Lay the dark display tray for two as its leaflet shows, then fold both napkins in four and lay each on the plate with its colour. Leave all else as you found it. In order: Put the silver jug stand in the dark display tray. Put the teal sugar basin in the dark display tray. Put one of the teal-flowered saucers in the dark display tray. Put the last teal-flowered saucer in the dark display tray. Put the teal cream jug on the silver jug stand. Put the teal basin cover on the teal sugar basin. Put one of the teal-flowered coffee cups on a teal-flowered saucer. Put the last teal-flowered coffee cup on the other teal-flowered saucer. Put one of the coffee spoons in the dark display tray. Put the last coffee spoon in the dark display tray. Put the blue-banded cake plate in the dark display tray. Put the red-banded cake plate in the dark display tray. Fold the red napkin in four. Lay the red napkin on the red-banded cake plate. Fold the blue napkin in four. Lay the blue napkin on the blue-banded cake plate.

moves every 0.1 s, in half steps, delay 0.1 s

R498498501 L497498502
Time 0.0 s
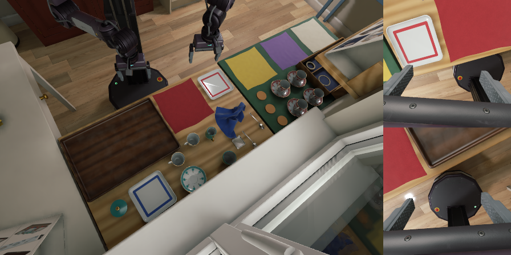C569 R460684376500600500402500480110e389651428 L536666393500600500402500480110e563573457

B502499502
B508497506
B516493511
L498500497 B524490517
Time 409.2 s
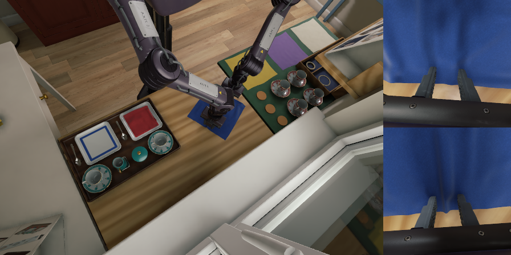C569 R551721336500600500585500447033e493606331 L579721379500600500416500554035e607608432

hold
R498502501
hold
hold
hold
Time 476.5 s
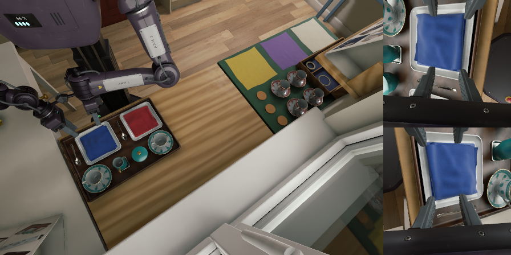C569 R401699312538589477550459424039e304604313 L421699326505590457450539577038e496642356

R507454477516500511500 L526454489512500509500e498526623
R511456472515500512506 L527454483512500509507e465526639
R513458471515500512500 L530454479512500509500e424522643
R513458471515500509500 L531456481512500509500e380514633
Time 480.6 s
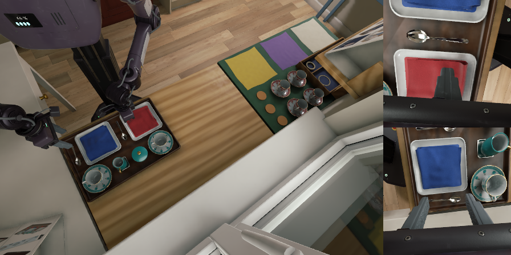C569 R406678298522598502555489417060e319593296 L450709335494600496446500584000e474641423

L497518518
L494512518
L490508518
L489506516
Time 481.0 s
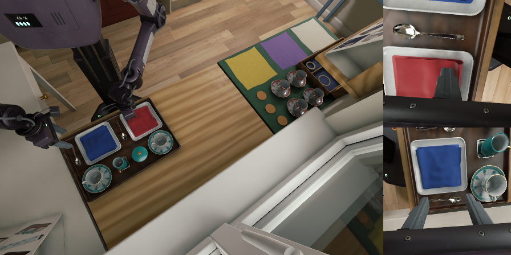C569 R406678298522598502555489417060e319593296 L450714338494600496446500584000e480640424

L491504515
L494506513
L494508509
L496508505
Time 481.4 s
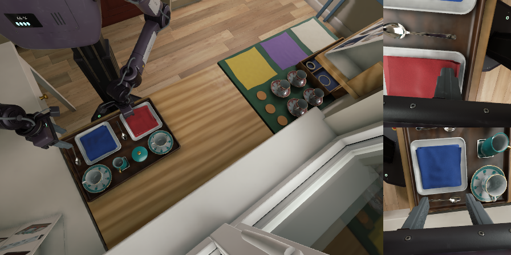C569 R406678298522598502555489417060e319593296 L448715341494600496446500584000e484638424

L498508504
L498510504
L499510503
hold
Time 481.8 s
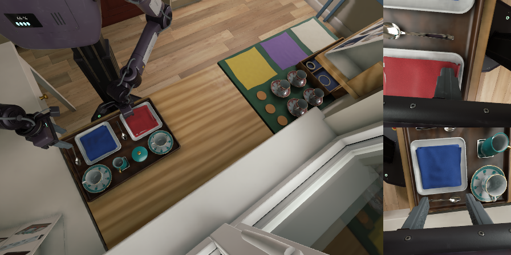C569 R406678298522598502555489417060e319593296 L447717342494600496446500584000e486638424

L499500503
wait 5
L498500501
hold
hold
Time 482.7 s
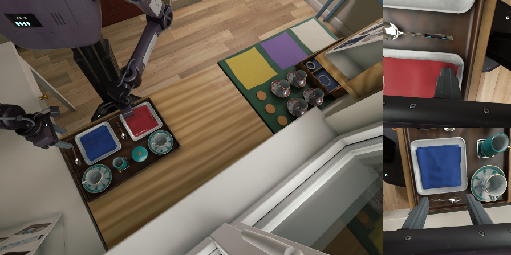C569 R406678298522598502555489417060e319593296 L447718342494600496446500584000e486639423

L501500502
hold
L499494503
L499486503
L501478502
L501474502
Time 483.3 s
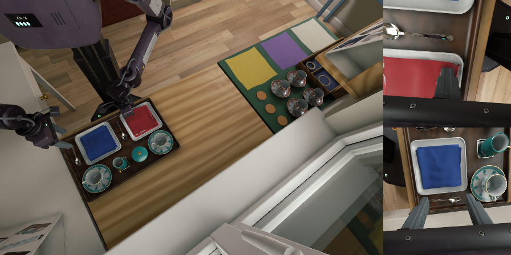C569 R406678298522598502555489417060e319593296 L447716342494600496446500584000e486638424

L500472500
L501472497
L503466493500500500512
L505458490
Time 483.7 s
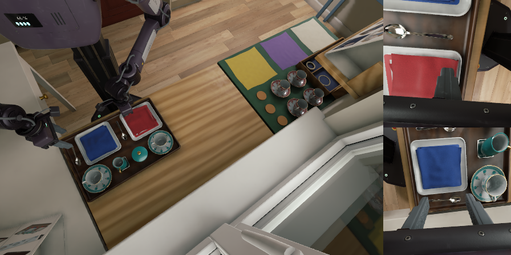C569 R406678298522598502555489417060e319593296 L447711342494600496446500584000e483638426

L508452486500500500523
L509450485
L511448484500500500520
L511446484
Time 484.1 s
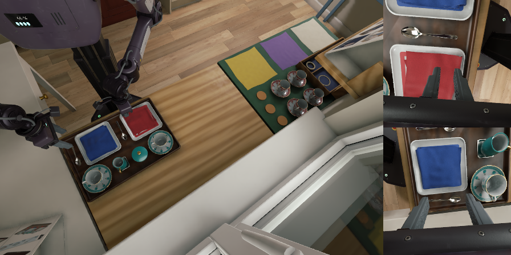C569 R406678298522598502555489417060e319593296 L449701339494600496446500584023e474638427

L511448484500498500510
L511448484
L511448484500500500511
L511450484
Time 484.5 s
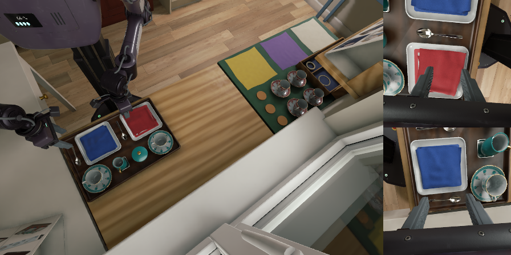C569 R406678298522598502555489417060e319593296 L451689335494600496445500584045e463639426

L510456487500500500504
L506468491
L502482496
L502492499
